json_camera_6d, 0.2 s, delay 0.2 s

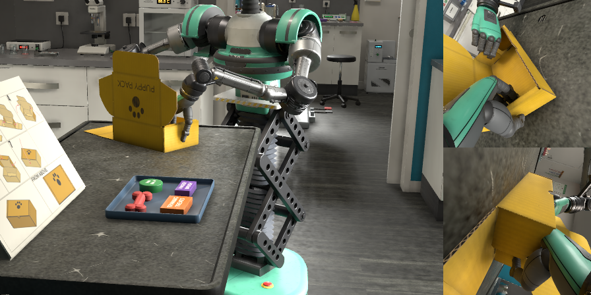R -307 -73 2044, -54 57 -62, 81 15 -57, 0, tips 17 36 108, 19 50 108, 6 45 63, -10 43 56, -22 42 51. L -126 -28 1947, 2 100 9, 79 4 -62, 14, tips 13 -32 122, 20 -56 122, 4 -64 123, -13 -67 122, -28 -69 109. Base. Camera 484, 2 -97 -25
{"right": {"position": [-0.307, -0.073, 2.044], "rotation": [0.228, 0.811, 0.539, 0.807, 0.152, -0.570], "gripper": 0.000, "thumb": [0.017, 0.036, 0.108], "index": [0.019, 0.050, 0.108], "middle": [0.006, 0.045, 0.063], "ring": [-0.010, 0.043, 0.056], "little": [-0.022, 0.042, 0.051]}, "left": {"position": [-0.126, -0.028, 1.947], "rotation": [0.619, -0.081, 0.781, 0.785, 0.044, -0.618], "gripper": 0.014, "thumb": [0.013, -0.032, 0.122], "index": [0.020, -0.056, 0.122], "middle": [0.004, -0.064, 0.123], "ring": [-0.013, -0.067, 0.122], "little": [-0.028, -0.069, 0.109]}, "base": [0.000, 0.000, 0.000]}

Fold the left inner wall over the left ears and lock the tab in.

{"right": {"position": [-0.308, -0.066, 2.044], "rotation": [0.204, 0.831, 0.517, 0.810, 0.153, -0.566], "gripper": 0.000, "thumb": [0.020, 0.058, 0.092], "index": [0.024, 0.032, 0.093], "middle": [0.006, 0.045, 0.063], "ring": [-0.010, 0.042, 0.056], "little": [-0.021, 0.041, 0.052]}, "left": {"position": [-0.126, -0.021, 1.951], "rotation": [0.627, -0.089, 0.774, 0.779, 0.042, -0.626], "gripper": 0.000, "thumb": [0.019, -0.057, 0.111], "index": [0.020, -0.051, 0.120], "middle": [0.004, -0.064, 0.122], "ring": [-0.013, -0.067, 0.122], "little": [-0.028, -0.069, 0.109]}, "base": [0.000, 0.000, 0.000]}
